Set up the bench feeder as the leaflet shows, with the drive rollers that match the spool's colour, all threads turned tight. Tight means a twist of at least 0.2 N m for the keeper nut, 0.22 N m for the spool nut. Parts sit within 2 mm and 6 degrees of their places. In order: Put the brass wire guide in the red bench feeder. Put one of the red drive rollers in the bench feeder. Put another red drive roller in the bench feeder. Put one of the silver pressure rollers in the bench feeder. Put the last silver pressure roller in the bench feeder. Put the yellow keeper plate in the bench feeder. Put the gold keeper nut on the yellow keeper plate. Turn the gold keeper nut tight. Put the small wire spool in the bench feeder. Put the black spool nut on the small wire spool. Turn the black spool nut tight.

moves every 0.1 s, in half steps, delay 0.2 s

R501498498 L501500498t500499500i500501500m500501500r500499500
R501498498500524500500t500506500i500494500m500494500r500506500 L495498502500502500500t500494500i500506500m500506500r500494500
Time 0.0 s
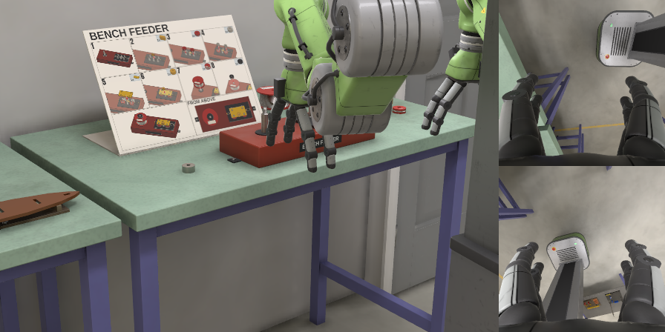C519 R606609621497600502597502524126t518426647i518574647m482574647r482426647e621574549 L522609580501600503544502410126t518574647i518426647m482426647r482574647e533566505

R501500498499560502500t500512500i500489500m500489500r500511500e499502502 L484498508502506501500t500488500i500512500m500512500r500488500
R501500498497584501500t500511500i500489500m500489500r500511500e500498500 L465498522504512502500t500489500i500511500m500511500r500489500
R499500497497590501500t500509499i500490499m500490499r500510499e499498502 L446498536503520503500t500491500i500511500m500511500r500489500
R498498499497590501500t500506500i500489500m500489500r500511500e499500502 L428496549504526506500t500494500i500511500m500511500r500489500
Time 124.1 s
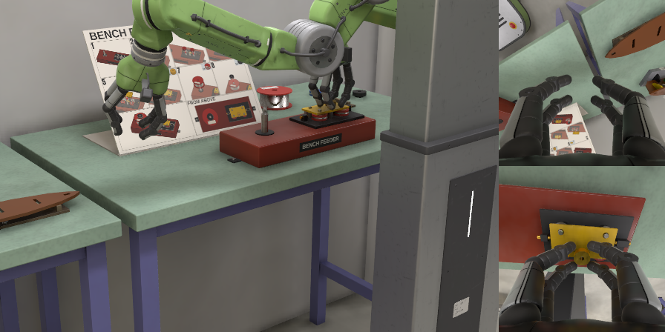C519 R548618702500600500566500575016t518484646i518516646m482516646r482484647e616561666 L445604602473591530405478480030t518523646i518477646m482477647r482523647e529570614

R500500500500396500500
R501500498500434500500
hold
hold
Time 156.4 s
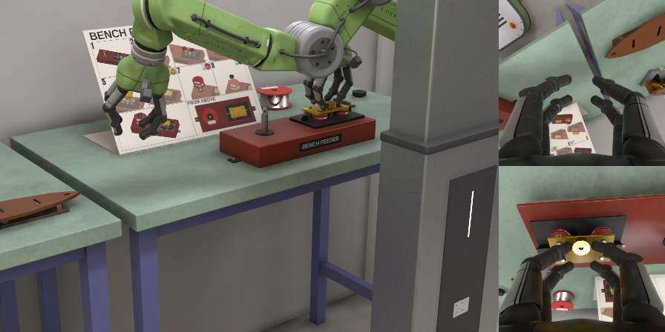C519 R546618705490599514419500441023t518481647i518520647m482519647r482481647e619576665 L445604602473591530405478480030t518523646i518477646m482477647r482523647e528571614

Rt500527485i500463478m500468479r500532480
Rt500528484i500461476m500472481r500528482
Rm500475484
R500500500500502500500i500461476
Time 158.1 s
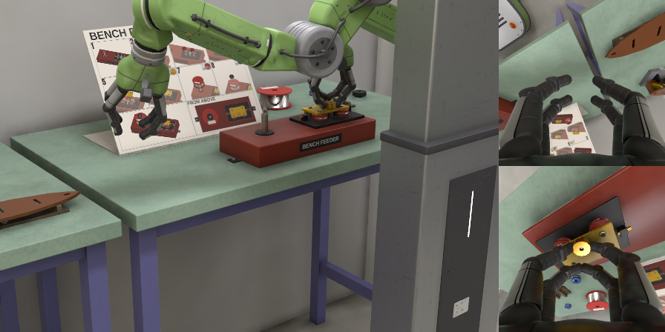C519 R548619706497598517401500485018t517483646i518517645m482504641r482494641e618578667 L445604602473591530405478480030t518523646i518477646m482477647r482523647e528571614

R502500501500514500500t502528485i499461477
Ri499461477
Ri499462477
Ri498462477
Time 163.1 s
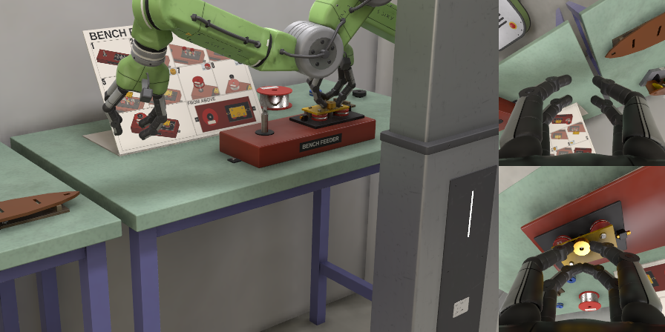C519 R547618706496599517403500475018t518483646i518517646m482506641r482496641e618578666 L445604602473591530405478480030t518523646i518477646m482477647r482523647e528571614

R504498501500528500500
R504498501500528500500
R504498501500528500500
R504498501500526500500
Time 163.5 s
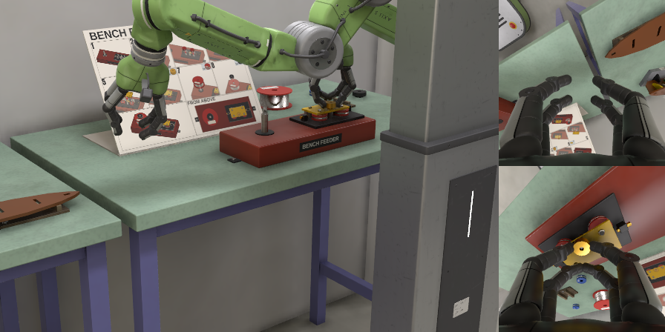C519 R548618706499598517400500494018t517483646i518517646m482506641r482496641e617578667 L445604602473591530405478480030t518523646i518477646m482477647r482523647e528571614

R504498501500520500500
R503498500500514500500
hold
hold
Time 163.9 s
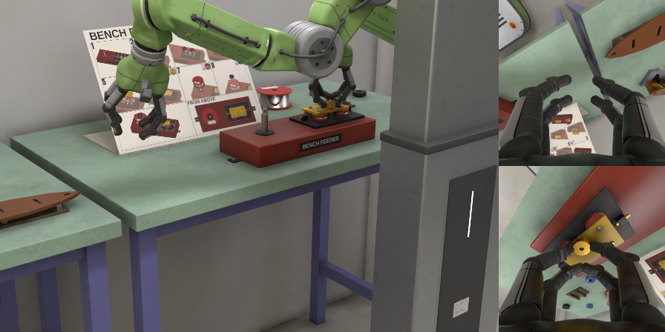C519 R549618706501598517400500509018t516483646i518517646m482506641r482496641e616579667 L445604602473591530405478480030t518523646i518477646m482477647r482523647e528571614

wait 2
Rt501523489i499466482m500478487r500521487
Rt500508497i500487496m500492496r500508496
Rt500499500i500500501m500501500r500500501
Ri500501500r500499500
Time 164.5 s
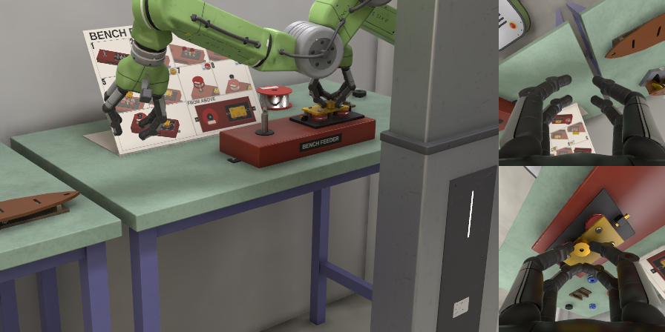C519 R549618705502598517401500512018t518483646i518517646m482506642r482496641e616579668 L445604602473591530405478480030t518523646i518477646m482477647r482523647e528571614

Rt500499500i500501500m500501500r500499500
Rt500499499i500501499m500501499r500498499
Rt500495500i500504499m500507501r500492501
Rt500493500i500506499m500512503r500486503
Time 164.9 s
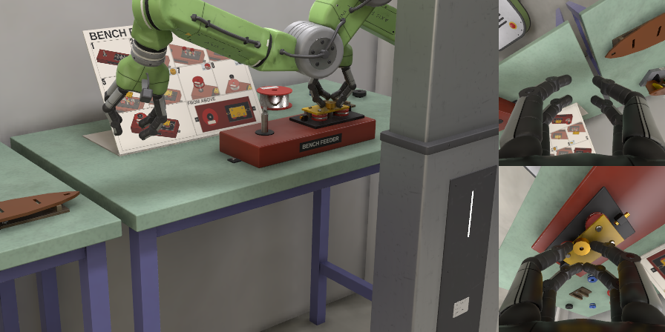C519 R549618706502598517401500512024t518480646i518520647m482508642r482494642e616579668 L445604602473591530405478480030t518523646i518477646m482477647r482523647e528571614

Ri500505500m500513504r500486504
Rt500499501i500502501m500510503r500489503
hold
Rm500503501r500496501
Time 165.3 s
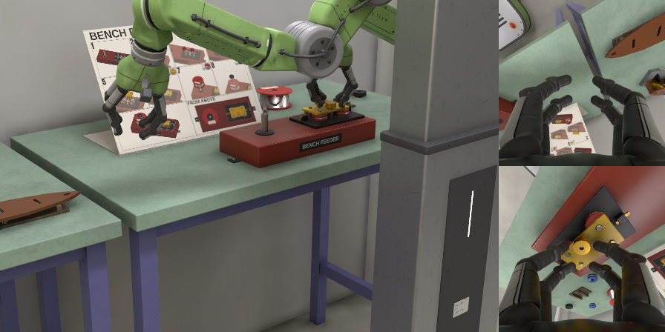C519 R549618706502598517401500512036t518474646i518525646m482520645r482480645e616579668 L445604602473591530405478480030t518523646i518477646m482477647r482523647e528571614

hold
hold
R502488501t500495500i500505500m500506500r500495500e500484500 Le503488502
R500476503t500490500i500510500m500511500r500489500e497482500
R496468515500496500500t500485500i500515500m500516500r500485500
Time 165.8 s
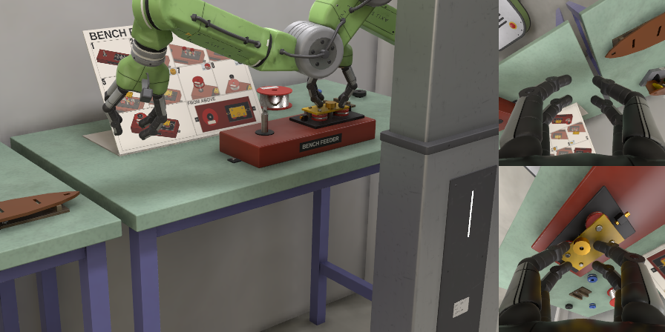C519 R549618706502598517401500512034t518475647i518525647m482524647r482475647e616579668 L445604602472591530405478480030t518523646i518477646m482477647r482523647e528571614

R489468532502490501500t500483500i500517500m500517500r500482500
R477482560503482502500t500483500i500518500m500518500r500482500
R467502583503476502500t500483500i500518500m500518500r500481500
R465512596503474502500t500483499i500518499m500518499r500482499
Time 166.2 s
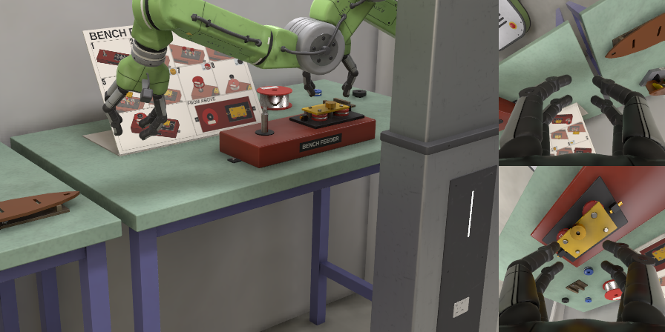C519 R547612711500598518400499506069t518457647i518542647m482542647r482458647e613575668 L445604602473591530405478480030t518523646i518477646m482477647r482523647e529569614

R464514598503472502500t500486499i500516499m500516499r500484499
R462512599506472502500t500490499i500511499
R464512598508472503500r500495500
R464512598508472503500m500502500
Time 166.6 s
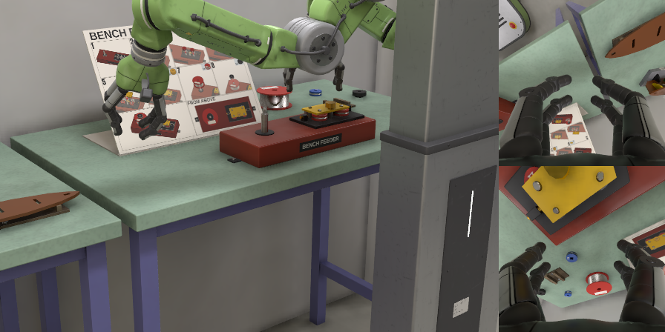C519 R539614731496598519401498487111t518436646i518564647m482564647r482436647e602577674 L445604602473591530405478480030t518523646i518477646m482477647r482523647e529569614

R464512598508472503500
R464510598508472503500
R464512598508472503500
R464512598508474503500
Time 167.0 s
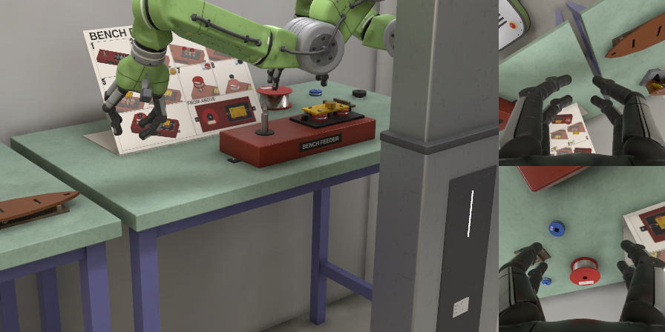C519 R531617752491597521406498467118t518433646i518567647m482567646r482433647e591578685 L445604602472591530405478480030t518523646i518477646m482477647r482523647e529569614

R463512595509474504500
R468508586509476504500
R473508572508478503500
R480506553506484502500
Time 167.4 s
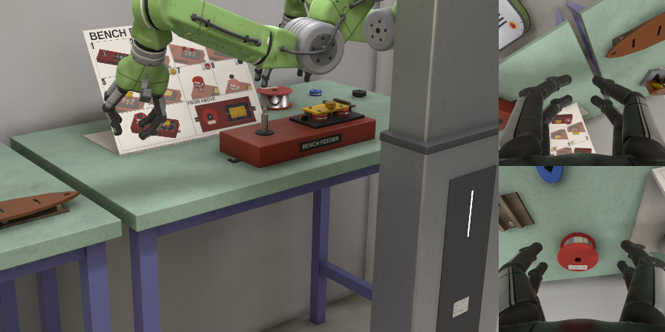C519 R522620773485596523414499449118t518433646i518567647m482567646r482433647e581575699 L445604602473591530405478480030t518523646i518477646m482477647r482523647e529569614

R487504533506490502500
R495500516
R499498504502498501500
hold
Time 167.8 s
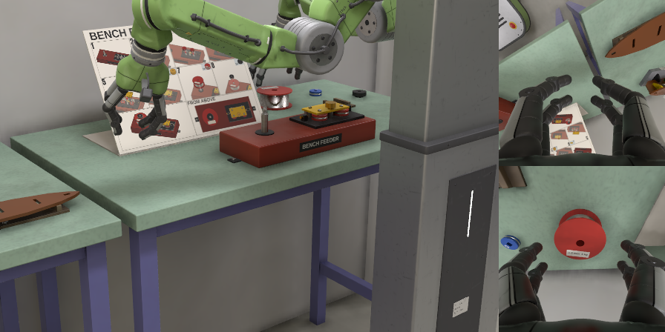C519 R518621784482595525420500440118t518433646i518567647m482567646r482433647e577572707 L445604602473591530405478480030t518523646i518477646m482477647r482523647e529569614

hold
R501500498
hold
hold
hold
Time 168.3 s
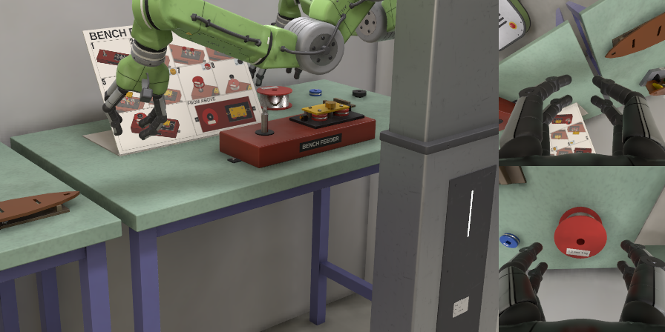C519 R518621784481595525420500440118t518433646i518567647m482567646r482433647e577572708 L445604602473591530405478480030t518523646i518477646m482477647r482523647e529569614

hold
hold
R502498497
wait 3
R503500500500504500500
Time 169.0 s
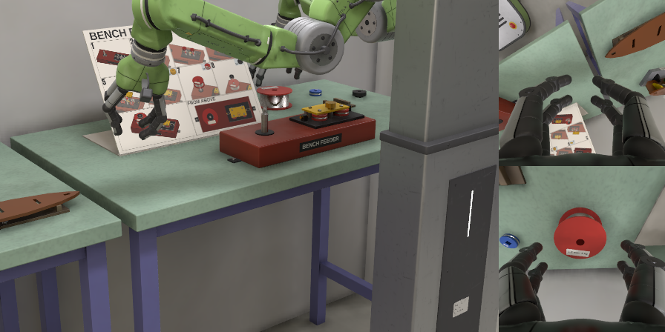C519 R518621784481595525420500440118t518433646i518567647m482567646r482433647e577572708 L445604602473591530405478480030t518523646i518477646m482477647r482523647e529569614

R503502500500508500500
R503508500500514500500
R503514500500520500500
R501518498500524500500
R501522498500526500500
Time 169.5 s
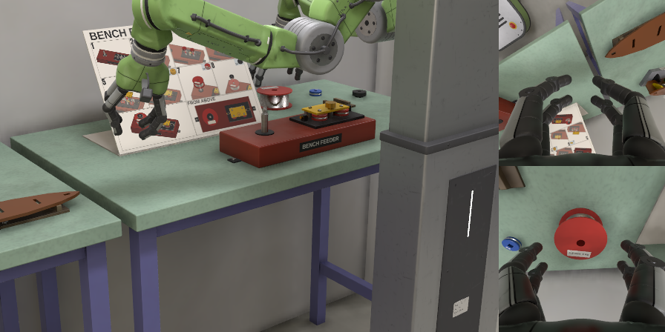C519 R518622784483595526417500445118t518433646i518567647m482567646r482433647e577572707 L445604602473591530405478480030t518523646i518477646m482477647r482523647e529569614

R503528500501522498500
R503532500500514500500
R503534500502506501500
R503536500
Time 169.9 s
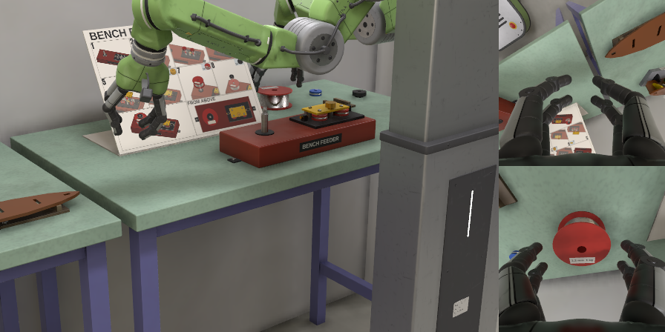C519 R519627784488595528408500460118t518433646i518567647m482567646r482433647e575573707 L445604602473591530405478480030t518523646i518477646m482477647r482523647e529569614

R502532497
R502522497
R501512498
hold
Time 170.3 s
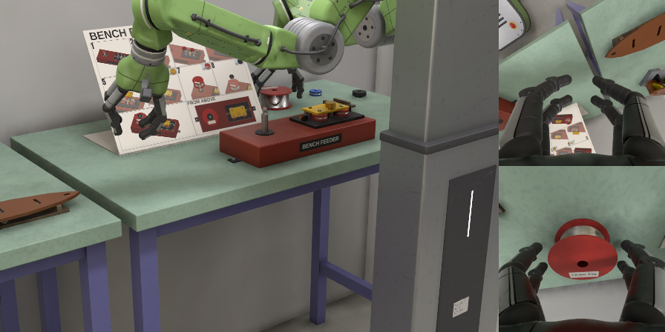C519 R519635784489595529407500463118t518433646i518567647m482567646r482433647e575575707 L445604602473591530405478480030t518523646i518477646m482477647r482523647e529569614

hold
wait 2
Rt500508500i500494500m500494500r500506500
Rt500513500i500489500m500488500r500511500
Rt500512500i500488500m500487500r500512500
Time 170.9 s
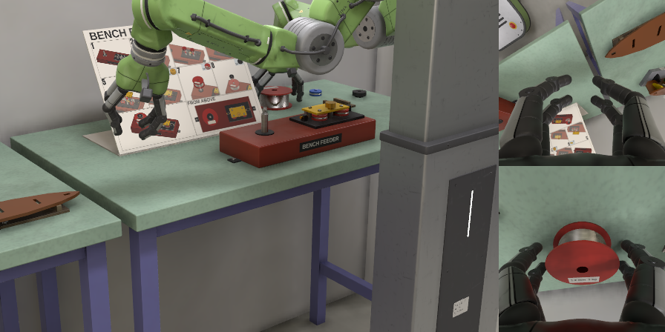C519 R519637784488595529407500463118t518433646i518567647m482567646r482433647e575575707 L445604602473591530405478480030t518523646i518477646m482477647r482523647e529569614

Rt500507500i500488500m500488500r500512500
Rt500504500i500488500m500487500r500512500
Rt500504500i500488500m500487500r500512500
Rt500505500i500488500m500488500r500512500
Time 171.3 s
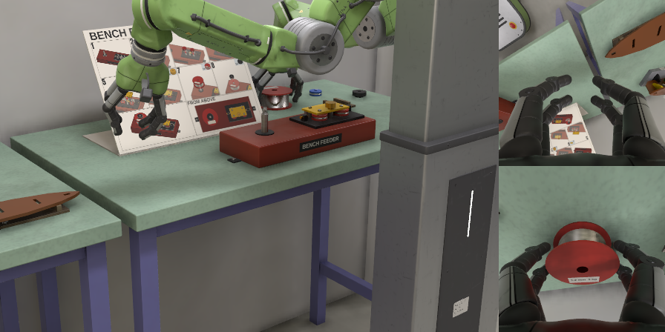C519 R519637784488595529407500463092t518446646i518554647m482553646r482446647e575575707 L445604602473591530405478480030t518523646i518477646m482477647r482523647e529569614

Rt500508500i500495500m500501500r500499500
Rt500509500i500501500r500498500
Rt500509500i500501500r500499500
Rt500499500i500493499m500493500r500507500
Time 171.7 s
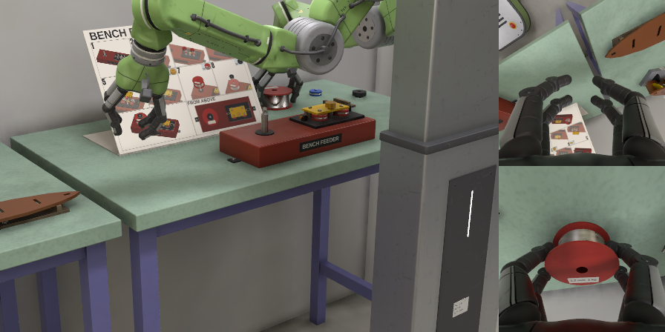C519 R518637784488595529407500463074t518453646i518543647m482546646r482454647e575575707 L445604602473591530405478480030t518523646i518477646m482477647r482523647e529569614

Rt500507500i500478497m500477498r500520498
R501498498t500517498i500465493m500464494r500532495
Rt500522497i500464491m500464493r500534493
Rm500468493
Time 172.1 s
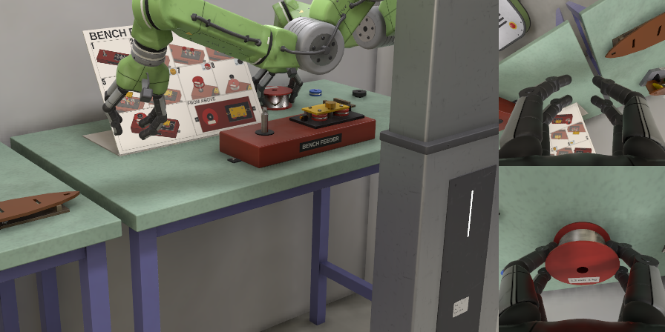C519 R519637784488595529407500463069t518457646i518542646m482545646r482456646e575575707 L445604602473591530405478480030t518523646i518477646m482477647r482523647e529569614

Rm500468494
R503488500i500465491
R503476500
R503460490501496498500
R507446470501490498500
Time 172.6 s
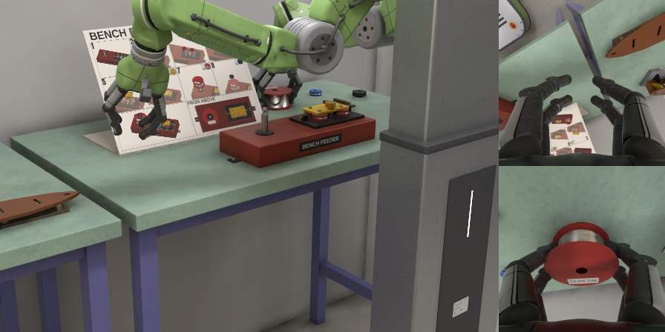C519 R519637784488595528407500463065t518459646i518540646m482542646r482458646e576575707 L445604602473591530405478480030t518523646i518477646m482477647r482523647e529569614

R517442440498482499500
R525446414497472498500
R529454399495464496500
R526460392495462496500
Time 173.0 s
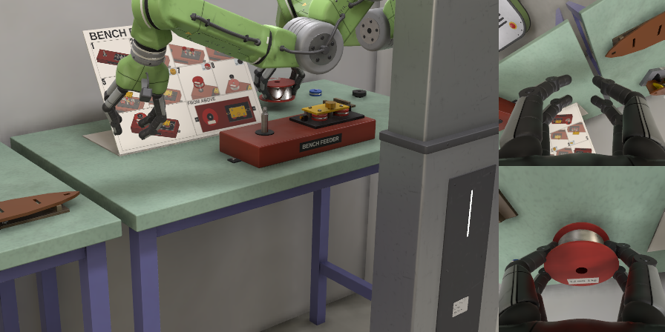C519 R521629778487595527410500456065t518459646i518540646m482542646r482458646e579576702 L445604603473591530405478480030t518523646i518477646m482477647r482523647e529569614

R521460396497464498500
R515460394497462498500
R508458393497462498500
R503456394497462498500
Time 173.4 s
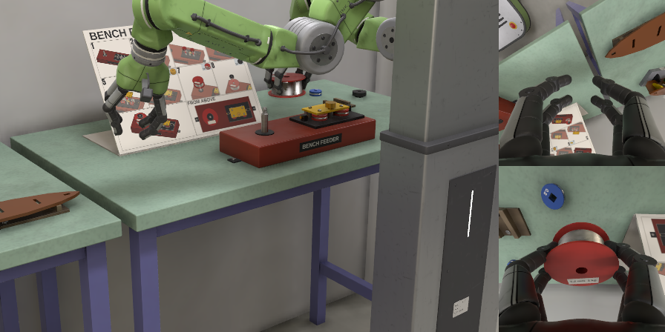C519 R526621756483596521425501434065t518459646i518540646m482542646r482458646e588579689 L445604602473591530405478480030t518523646i518477646m482477647r482523647e529569614

R498454393497462500500
R494454392497462500500
R491456393497462500500
R485458394496462502500
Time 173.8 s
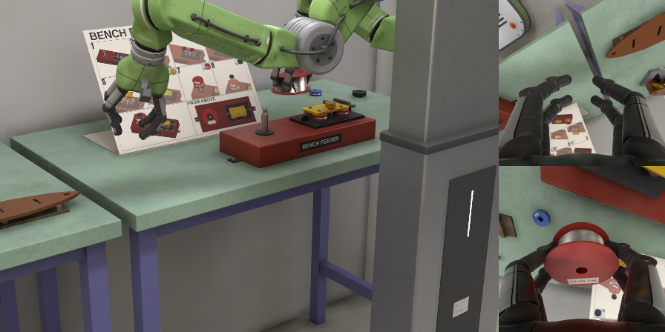C519 R527613734479597515445501416065t518459646i518540646m482542646r482458646e596578679 L445604602473591530405478480030t518523646i518477646m482477647r482523647e529569614

R480464394498462503500
R472470394499462504500
R467478392499462504500
R461482393499460504500
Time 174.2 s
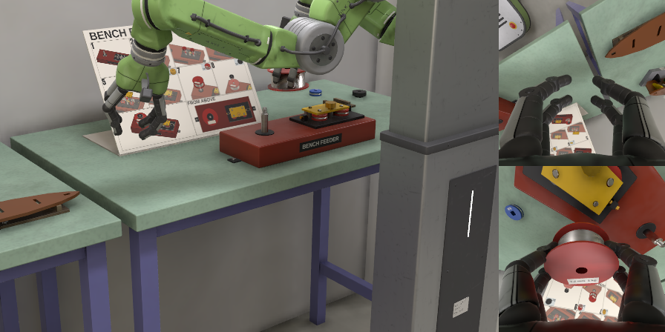C519 R523606712475597508470500405065t518459646i518540646m482542646r482458646e601576674 L445604602473591530405478480030t518523646i518477646m482477647r482523647e529569614

R459488399498462506500
R459492409498466506500
R467494427499474504500
R479494449499482504500
